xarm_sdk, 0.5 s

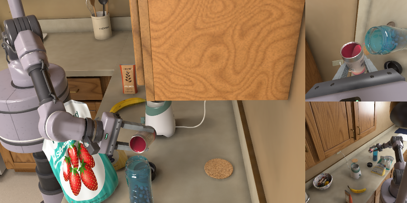R 560 -409 228, 85 32 -41, -31 -32 -89, 50. Camera 690 -1199 861, -11 84 -53, 99 9 -6
arm.set_servo_cartesian([559.9, -409.5, 228.2, -114.9, -10.1, -64.6])
arm.set_gripper_position(386)

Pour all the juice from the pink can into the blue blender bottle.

arm.set_servo_cartesian([560.0, -407.3, 229.1, -111.4, -5.3, -65.1])
arm.set_gripper_position(340)
